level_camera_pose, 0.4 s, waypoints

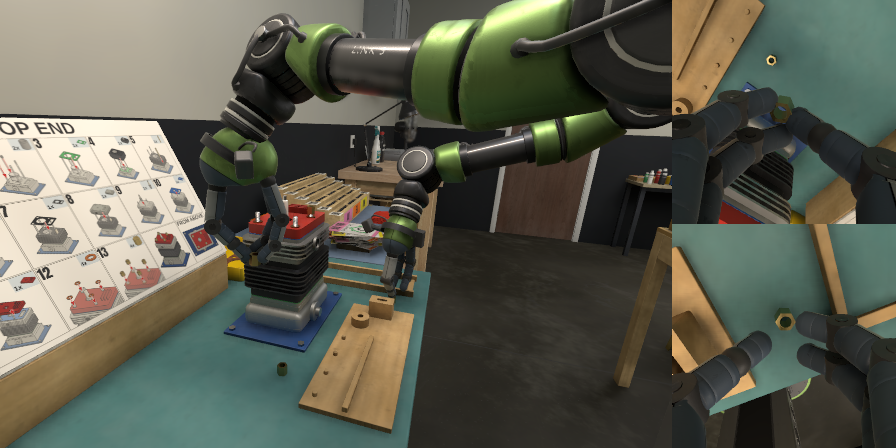R 132 312 652, 2 99 12, 54 -12 84, 15, tips 0 -17 146, 12 16 147, -12 15 146. L -102 161 429, 11 99 -3, -97 10 -23, 0, tips 0 10 144, 12 -12 147, -12 -1 143. Base. Camera 354, 1 27 96, 100 -4 0
R533578413502599512554488584015t500500500i500500500m500500500 L474540357511599497403510477000t500500500i500500500m500500500 B500500500

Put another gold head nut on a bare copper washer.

R533578413502599512554489584015i500500501m500500499 L469529385513599499408511463000t500492497i500514495m500502499 B501500500
